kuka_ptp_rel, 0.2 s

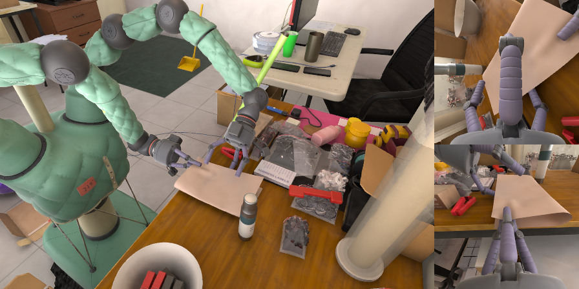R joints -46 46 52 86 43 -90 -48, 509 151 15, 100 5 -2, 5 -87 50, 3. L joints 16 38 17 73 40 67 -155, 606 140 50, 4 -84 -54, -87 24 -43, 100. Torso joints 41. Camera 846 -292 582, -39 65 -65, 85 52 0

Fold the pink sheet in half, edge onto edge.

R: PTP_REL {A1 0.09, A2 -0.05, A3 0.05, A4 0.17, A5 -0.51, A6 -0.05, A7 -0.36}
R: GRIP(0.9)
L: PTP_REL {A1 0.04, A2 -0.01, A3 -0.01, A4 -0.07, A5 -0.04, A6 0.09, A7 0.04}
L: GRIP(99.8)
